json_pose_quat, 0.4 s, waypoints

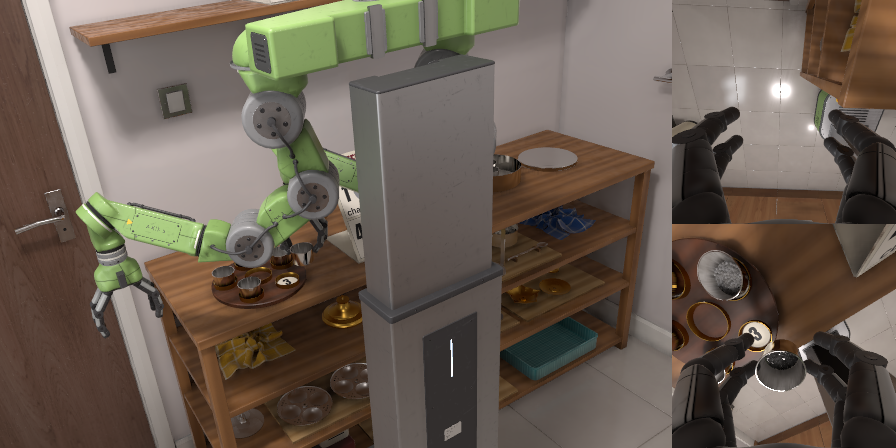R 331 63 116, -1 -1 -100, -55 -83 1, 66, tips 18 -41 147, 18 41 146, -18 30 147, -18 -38 147. L 278 526 121, 0 1 -100, 1 -100 -1, 99, tips 18 58 147, 18 -58 147, -18 -58 146, -18 58 146. Base. Camera -981 657 883, 79 -42 -45, -51 -86 -9
{"right": {"position": [0.331, 0.063, 0.116], "rotation": [0.007, 0.957, -0.290, -0.003], "gripper": 0.066, "thumb": [0.018, -0.041, 0.147], "index": [0.018, 0.041, 0.146], "middle": [-0.018, 0.030, 0.147], "ring": [-0.018, -0.038, 0.147]}, "left": {"position": [0.278, 0.526, 0.121], "rotation": [0.003, -1.000, -0.007, 0.002], "gripper": 0.099, "thumb": [0.018, 0.058, 0.147], "index": [0.018, -0.058, 0.147], "middle": [-0.018, -0.058, 0.146], "ring": [-0.018, 0.058, 0.146]}, "base": [0.000, 0.000, 0.000]}

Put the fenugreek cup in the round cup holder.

{"right": {"position": [0.367, 0.101, 0.108], "rotation": [0.002, 0.958, -0.285, -0.002], "index": [0.018, 0.041, 0.147], "middle": [-0.018, 0.018, 0.144], "ring": [-0.018, -0.027, 0.146]}, "left": {"gripper": 0.100, "middle": [-0.018, -0.058, 0.147], "ring": [-0.018, 0.058, 0.147]}}
